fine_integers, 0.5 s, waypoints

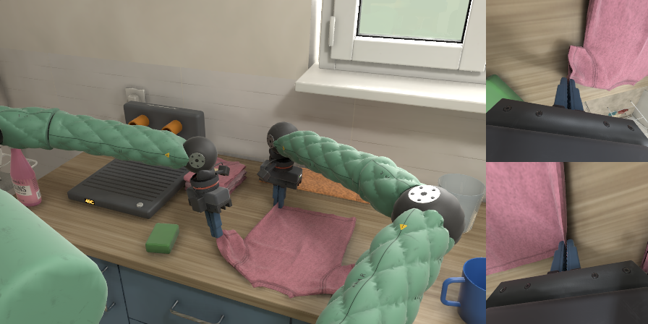R 916 -4 26, 0 5 -100, 2 100 5, 4. L 687 78 58, -7 -21 -98, -31 -92 22, 3. Camera -114 -372 744, 80 37 -47, 41 -91 -2
91633,-449,2637,-389,-31404,-718,358,68728,7823,5780,28837,-4756,-475,271

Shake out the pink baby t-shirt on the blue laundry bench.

91577,-1564,3812,-272,-31357,-1795,528,68604,2121,8862,29698,-2284,-110,454
